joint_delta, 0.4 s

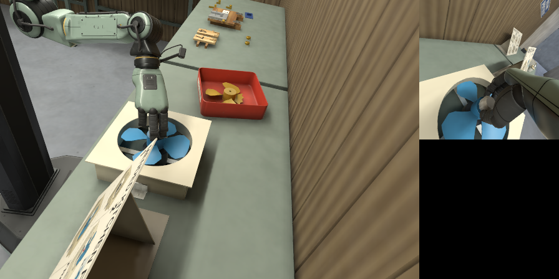R joints 15 0 106 -31 -85 56, 495 -208 124, 1 0 -100, 27 -96 0, 31, tips 20 31 148, 31 81 150, 8 81 149, -13 52 67. Torso joints 811. Camera 596 -814 657, 6 74 -67, 99 5 15

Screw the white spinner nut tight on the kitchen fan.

R464608369429282839485t502519495i498492498m500493498r500500500
